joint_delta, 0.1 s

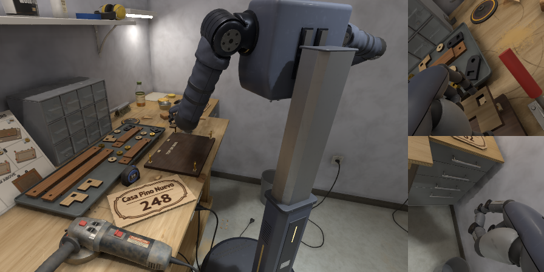R joints 17 83 -50 105 56 -26 25, 453 -427 163, 0 0 -100, 98 20 0, 0, tips 33 78 94, 29 109 122, 5 40 64, -10 38 59, -22 37 54. L joints 18 13 -31 88 -17 -91 78, 538 210 86, -1 1 -100, -63 -77 0, 39, tips 15 -11 124, 15 -83 125, 6 -45 63, -10 -42 56, -22 -41 51. Torso joints 941. Base. Camera -555 573 586, 81 -39 -45, -42 -91 4

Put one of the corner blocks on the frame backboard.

R500501500501500500500500t500500500i500500500r500500500l500500500 L501502490483503515514485t501489499i501511499m500500500r500500501l501501501 B500500500
